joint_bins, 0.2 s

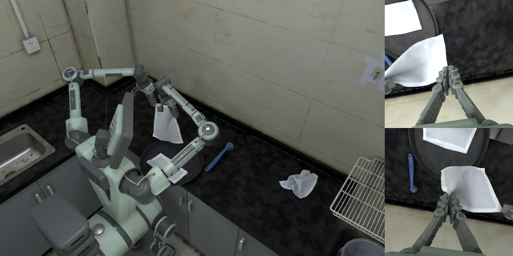R joints 108 15 -81 93 92 -99 79, 539 43 998, 29 1 -96, -1 100 1, 3. L joints 129 51 -107 109 -77 87 -124, 538 206 996, 28 1 -96, -1 100 1, 2. Torso joints 287. Camera -327 -827 2027, 56 48 -68, 65 -76 -1

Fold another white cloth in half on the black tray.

126 147 129 142 128 127 124 12 128 110 127 126 131 122 141 11 128
